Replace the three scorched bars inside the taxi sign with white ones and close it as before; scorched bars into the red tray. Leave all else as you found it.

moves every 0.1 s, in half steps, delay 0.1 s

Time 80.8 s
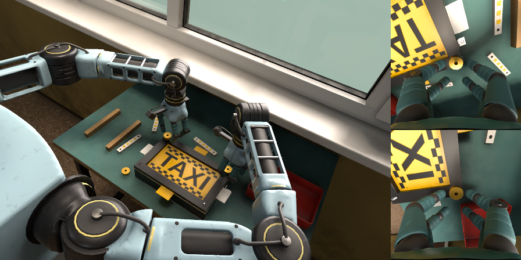C546 R543661366500600500573500568034t518475631i519525631m481521630r481478630e540610290 L498661402500600500451500587035t519526631i519474631m481479630r481522630e421608407

R475498491500646500500 L499498477500646500500m500497501r500503501
R474498497500646500500r500498500e500500500 L494500478500646500500
R476498502500646500500e501498507 L490500478500646500500
R477498508501646498500e500500512 L484498479500644500500
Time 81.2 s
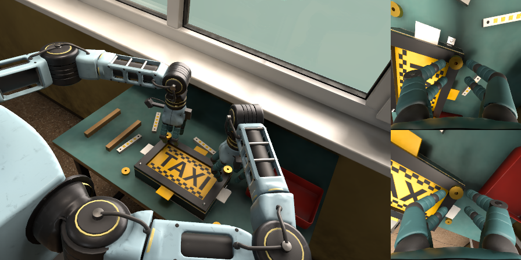C546 R539661365500600500599500487034t518475631i519525631m481525631r481475631e540610288 L498661398500600500536500593035t519526631i519474631m481475631r481525631e422607407

R478498510500646500500m500501500e501500514 L481498485500644500500
R480498514501646498500 L479498488500644500500
R485498519501646498500 L477498492500646500500
R490498522501646498500 L474498497500644500500
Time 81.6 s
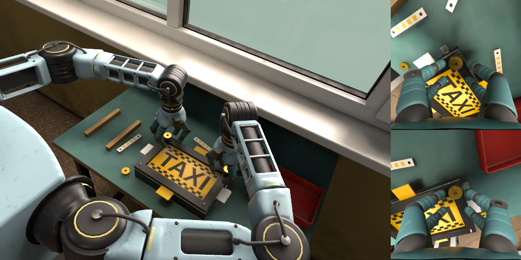C546 R536661367500600500552500415034t518475631i519525631m481525631r481475631e540610290 L495661395500600501595500531035t519526631i519474631m481475631r481525631e420607408

R494498522500646500500 L474498501499644502500
R501498523502644501500 L475500507499644502500
R504498521501644498500 L478500510499646502500
R510500519501646498500 L481500517500646500500
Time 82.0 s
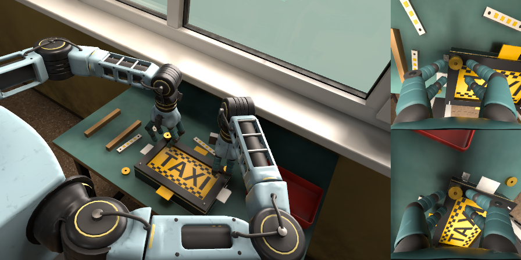C546 R536661371500600500467500406034t518475631i519525631m481525631r481474631e540611294 L491661396500600500584500447035t519526631i519474631m481475631r481525631e417607411

R512500516501646498500e499498518 L485498519500646500500
R516498512500646500500 L488498521500644500500
R518498508500644500500 L493498521500644500500
R520498502500646500500 L500498521500644500500
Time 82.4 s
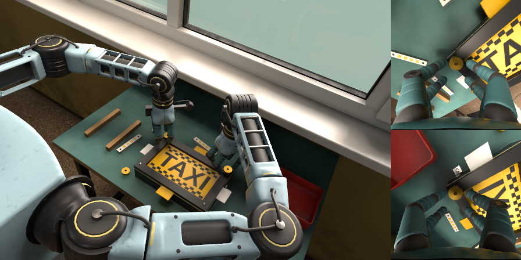C546 R538661374500600500406500466034t518475631i519525631m481525631r481474631e540611297 L489661399500600501512501401035t519526631i519474631m481475631r481525631e414607413

R520498497501646498500 L504498521500646500500
R519500490501646498500 L510500519499646502500
R519500488501644498500 L513502517500646500500
R514502483500644500500 L516502512500644500500
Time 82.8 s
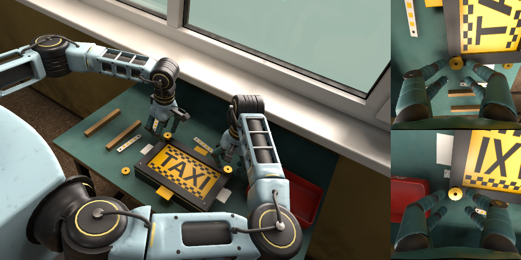C546 R542661373500600500414500552034t518475631i519525631m481525631r481474631e540612297 L490661403500600500431500428035t519526631i519474631m481475631r481525631e414606413

R510502483500638500500 L517502507500636500500
R505500487500596500500 L511500504500596500500
R502500492500550500500 L503500502500550500500
hold
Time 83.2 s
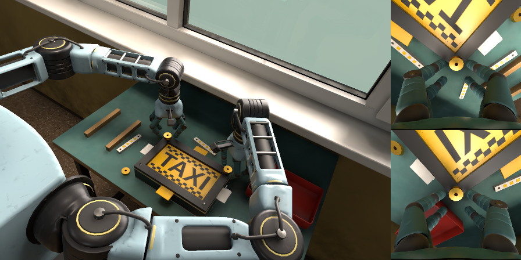C546 R544662371500600500470500595034t518475631i519525631m481525631r481474631e540613294 L493662404500600500400500492035t519526631i519474631m481475631r481525631e417606411

hold
hold
R497498501500496500500t500505500i500496500m500496500r500504500 L498498499501498498500t500496500i500504500m500504500r500495500
R497498501500494500500 L498498499501494498500
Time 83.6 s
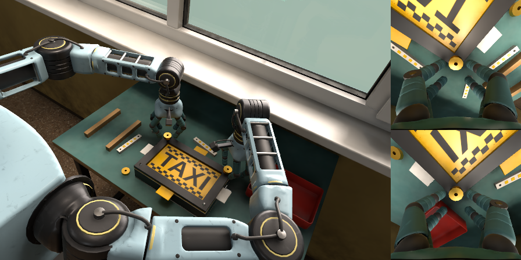C546 R544662371500600500473500596034t518475631i519525631m481525631r481475631e540613294 L493662405500600500400500495035t519525631i519474631m481475631r481525631e417606411

R497498501499490497500t500505500i500496500m500496500r500504500 L496498500501490498500t500496500i500504500m500505500r500495500
R496498502499478497500t500505500i500496500m500496500r500504500 L494500499500478500500t500496500i500504500m500504500r500495500
R492498507500438500500t500504500i500496500m500496500r500504500e500492512 L488500498500440500500t500496500i500504500m500504500r500495500
R488498514500398500500i500496500m500496500r500504500 L482498492500398500500t500498500i500504500m500504500
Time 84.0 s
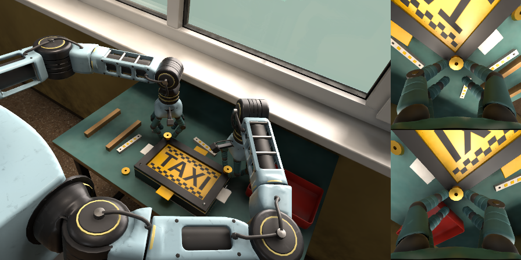C546 R544662371501600500464500593023t518481631i519521631m481520631r481480631e540613295 L493662405500600500401500486025t519520631i519479631m481480631r481519631e416606411

R484498516500368500500t500506498i500490497m500491498r500509498 L479498488500368500500t500497499i500504499m500505499r500495499
R480498514500358500500t500521490i500469484m500471485r500529485 L479498484500358500500t500483493i500525489m500524489r500476489
R478498510500354500500t500532481i500456469m500459470r500541470 L482500483500354500500t500471485i500541474m500539474r500461473
R475496507500354500500t500529483i500459472m500470478r500530478 L487498479501354498500t500469483i500543469m500537472r500464471
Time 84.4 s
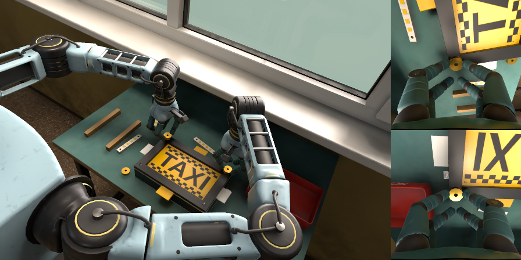C546 R542662373500600500409500542019t519483630i519518630m481505626r481495626e540612297 L490662403500600501439500421019t519518630i519482630m481494627r481506627e414606413

R472496500500354500500t500525487i500463477m500478486r500521486 L492498477499354497500t500471485i500541473m500528479r500472479
R472496496500356500500t500523489i500465479m500480488r500519488 L497498477499354497500t500474487i500538476m500525483r500475483
R474496490500356500500i500466480m500481488 L501498478498354499500t500476489i500536479m500523485r500478485
R477496484498354499500t500522490i500467481m500482489r500518489 L506498478498354499500t500478490i500534481m500521487r500479487
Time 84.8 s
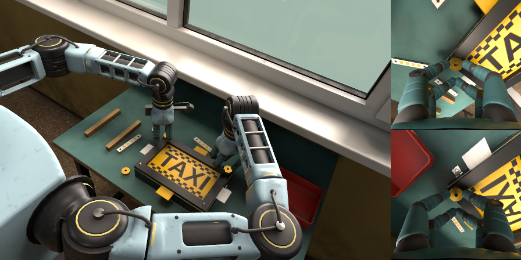C546 R538662374500600500410500456018t519483630i519518630m481505626r481495626e540612297 L489662399500600501523501403018t519517630i519483630m481495626r481505626e413606414

R480496482498354499500t499521490i500468482m500483489r500517490e501490489 L511498481500354500500t500479491i500532482m500519488r500481488
R484496479497354501500i500468483m500484490r500516490 L513498485500354500500i500531483m500518489r500482489
R491496476499354502500t500520491i500469484m500484491r500515491 L518498489501354498500t500480492i500530484m500518490r500482490e519510483
R493496475499354502500t500520491m500485491 L520498493501356498500i500530485m500517490r500483490
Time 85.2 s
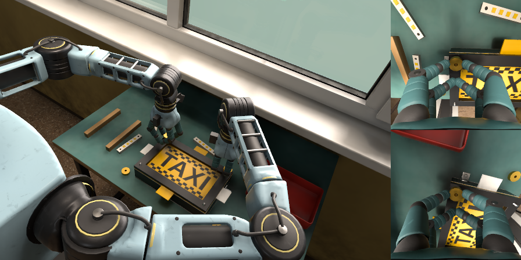C546 R536662371501600500478500403018t518483630i519518630m481505626r481495626e540611295 L492662396500600500590501456018t519517630i519483630m481495626r481505626e416607412

R500496475500356500500i500470484 L520498497501356498500t500481492i500529485
R504496477500356500500 L520498502499356497500t500482493i500528486m500516491r500484491
R509496480500354500500 L518498508499354497500m500515492r500485492
R514498483498354499500t500519492i500470485m500486492r500514492 L516498512501354498500t500483493i500527487m500514492r500486492
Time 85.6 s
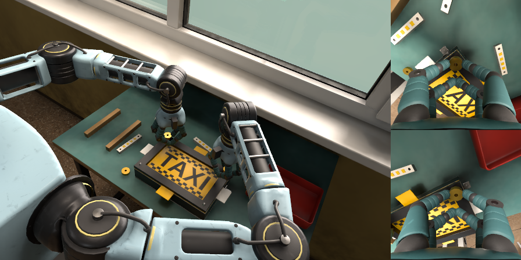C546 R536662367500600500561500421018t519483630i519518630m481505626r481495626e540610291 L496662396500600500591500542019t518517630i519482631m481494627r481505627e419608409

R517498487497354501500 L512498516500354500500t500484494m500514493
R519498490497354501500 L508498518500356500500i500526488m500513493r500487493
R520498497499354502500e501492503 L503498523501356498500i500525488
R520498502500354500500 L499498522501356498500t500484494m500512493r500488493
